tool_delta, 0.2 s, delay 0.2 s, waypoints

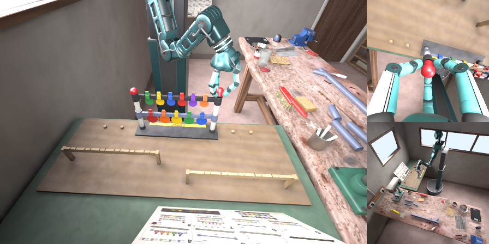R 142 365 533, -2 99 -13, -95 2 31, 28, tips 0 -22 152, 20 11 152, -19 11 152. Base. Camera 612, 0 71 71, 100 -1 0

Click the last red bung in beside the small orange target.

R498500515499493500526t500486500i510506500m488507500 B501500500
